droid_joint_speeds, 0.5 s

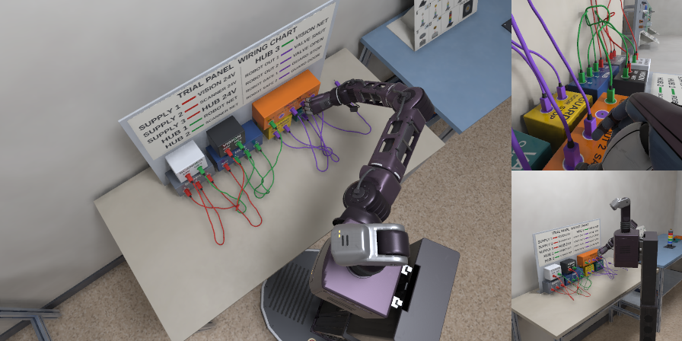R joints 50 101 -97 80 14 38 0, 346 -564 175, 64 -35 -69, 42 91 -7, 17, tips 13 19 104, 13 60 105, 5 36 61, -9 34 53, -18 33 48. Torso joints 800. Base. Camera 202 189 1322, 17 -34 -92, -91 -42 -1

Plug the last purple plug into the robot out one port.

[0.11, 0.11, -0.05, 0.13, -0.12, -0.03, 0.09, 0.79, 0.000, 0.000, 0.000, 0.000, 0.000, 0.000, 0.000, 0.000, 0.002, 0.000, -0.001, 0.003, -0.001, 0.000, 0.002, 0.000, 0.000, 0.000, -0.002]
